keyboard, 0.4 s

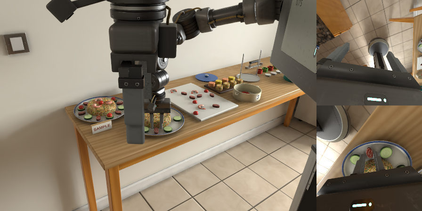R -3 562 891, 0 100 0, -100 0 0, 26. L -22 163 301, 0 100 0, 5 0 100, 110. Camera 604, 0 46 89, 100 -1 0

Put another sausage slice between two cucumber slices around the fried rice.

R> d30 r41 w23 e14 z5
